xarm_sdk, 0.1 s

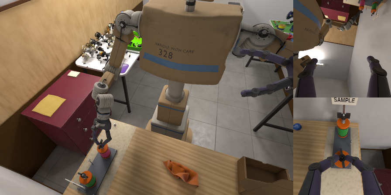R 469 -284 150, 56 0 -83, 0 -100 0, 13, tips 0 -15 145, 0 15 146. L 303 208 622, 1 -98 -21, 98 6 -21, 126, tips 0 75 146, 0 -74 147. Base. Camera 699 65 886, -62 -23 -75, -33 94 -2
right.set_servo_cartesian([468.7, -284.0, 150.2, 179.8, -33.8, 0.2])
right.set_gripper_position(89)
right.move_thumb(0.0, -15.2, 145.1)
right.move_index(0.0, 14.6, 145.8)
left.set_servo_cartesian([302.9, 208.0, 622.4, -134.7, 72.6, 137.4])
left.set_gripper_position(850)
left.move_thumb(0.0, 74.6, 146.0)
left.move_index(0.0, -74.1, 146.5)
base.move(0.0, 0.0, 0.0)

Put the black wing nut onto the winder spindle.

right.set_servo_cartesian([468.8, -283.6, 147.9, 179.8, -33.8, 0.2])
right.set_gripper_position(0)
right.move_thumb(0.0, 4.5, 136.1)
right.move_index(0.0, -14.6, 130.2)
left.set_servo_cartesian([302.9, 208.0, 622.3, -135.0, 72.5, 137.1])
